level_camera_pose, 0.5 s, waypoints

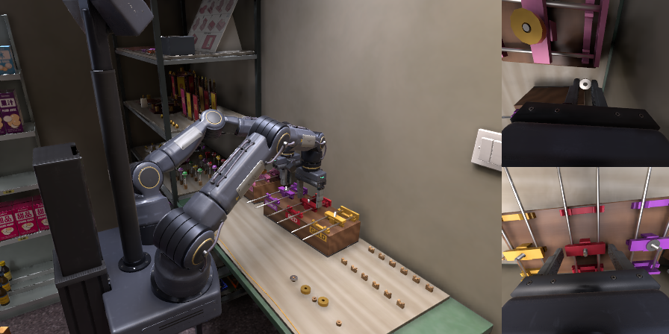R 203 591 1141, 0 100 0, -57 0 82, 86. L 139 622 1371, 0 100 0, 87 0 49, 21. Base. Camera 1522, -1 37 93, 100 2 0
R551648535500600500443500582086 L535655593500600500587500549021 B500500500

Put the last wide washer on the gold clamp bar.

R545639517500600500444500583037 L539637578500600500574500567000
